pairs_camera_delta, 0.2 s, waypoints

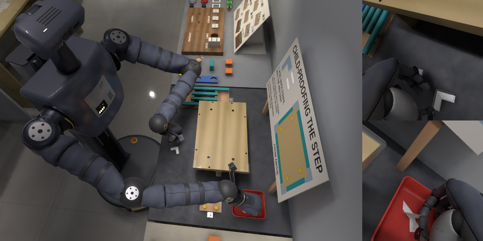R 272 341 947, 7 53 84, 98 10 -15, 0, tips 18 40 106, 19 51 108, 6 45 63, -10 43 56, -22 42 51. L -34 104 1097, -10 71 69, -58 53 -62, 26, tips 15 -26 125, 24 -67 125, 6 -68 125, -10 -40 66, -22 -39 60. Base. Camera 1035, -7 -53 -85

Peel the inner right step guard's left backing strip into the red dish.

R: position x=+0 y=+0 z=+0 rotation rx=+0.4 ry=+0.5 rz=+0.4 thumb thumb_x=+2 thumb_y=+15 thumb_z=-10 index index_x=+3 index_y=-16 index_z=-12 middle middle_x=+0 middle_y=+0 middle_z=+0 ring ring_x=+0 ring_y=+0 ring_z=+0 little little_x=+1 little_y=-1 little_z=+0 | L: position x=+13 y=+25 z=+24 rotation rx=+0.0 ry=+0.2 rz=+0.2 grip=+1 thumb thumb_x=+0 thumb_y=+0 thumb_z=+0 index index_x=-1 index_y=+0 index_z=+0 middle middle_x=+0 middle_y=+1 middle_z=+0 ring ring_x=+0 ring_y=+0 ring_z=+1 little little_x=+0 little_y=+0 little_z=-1 | base forward=+0 left=+0 turn_left=+0.0
